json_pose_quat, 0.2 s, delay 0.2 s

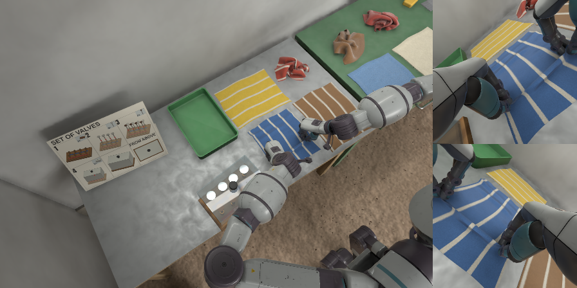R 671 -92 21, 0 0 -100, 99 17 0, 0, tips 21 46 154, 29 65 155, 6 63 155. L 680 100 21, 0 -1 -100, -96 28 -1, 0, tips 20 -48 153, 30 -58 153, 6 -59 153. Base. Camera 386 539 1268, 37 -20 -91, -58 -81 -6
{"right": {"position": [0.671, -0.092, 0.021], "rotation": [0.002, -0.645, -0.765, 0.002], "gripper": 0.000, "thumb": [0.021, 0.046, 0.154], "index": [0.029, 0.065, 0.155], "middle": [0.006, 0.063, 0.155]}, "left": {"position": [0.680, 0.100, 0.021], "rotation": [0.001, 0.600, -0.800, 0.006], "gripper": 0.000, "thumb": [0.020, -0.048, 0.153], "index": [0.030, -0.058, 0.153], "middle": [0.006, -0.059, 0.153]}, "base": [0.000, 0.000, 0.000]}

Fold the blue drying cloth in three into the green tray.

{"right": {"rotation": [0.003, -0.645, -0.764, 0.003], "thumb": [0.025, 0.078, 0.140], "index": [0.029, 0.045, 0.145], "middle": [0.007, 0.051, 0.149]}, "left": {"position": [0.681, 0.101, 0.019], "rotation": [0.001, 0.600, -0.800, 0.005], "thumb": [0.025, -0.076, 0.141], "index": [0.028, -0.040, 0.145], "middle": [0.007, -0.053, 0.149]}}
